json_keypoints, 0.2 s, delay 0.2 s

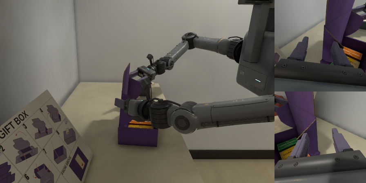R 616 -150 209, 72 67 -16, 69 -69 23, 60. L 656 170 208, 52 -84 -16, -85 -48 -23, 61. Base. Camera 655 909 510, -5 -94 -33, -100 5 3
{"right": {"points": [529.2, -230.9, 228.0, 588.1, -122.6, 199.7, 643.5, -177.5, 218.2]}, "left": {"points": [593.7, 270.2, 227.7, 621.9, 150.2, 199.1, 690.2, 188.9, 217.5]}, "base": [0.0, 0.0, 0.000]}

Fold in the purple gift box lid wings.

{"right": {"points": [602.0, -237.3, 243.1, 599.3, -115.5, 208.7, 676.5, -139.5, 212.8]}, "left": {"points": [666.5, 257.0, 243.1, 632.7, 140.1, 208.3, 713.5, 143.5, 212.5]}, "base": [0.0, -0.1, 0.000]}
